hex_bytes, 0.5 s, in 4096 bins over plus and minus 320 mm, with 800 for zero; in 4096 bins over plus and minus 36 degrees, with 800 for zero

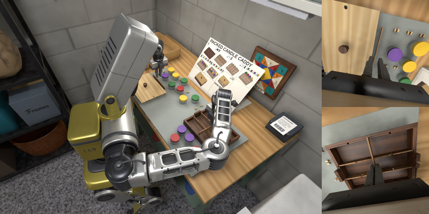R 265 747 550, 0 100 0, 53 1 -85, 2. L -18 732 948, 0 100 0, 88 0 48, 14. Base. Camera 818, 0 74 67, 100 1 0

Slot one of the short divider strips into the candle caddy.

8007DA827800800800FFF800800800800800800DE8800800800
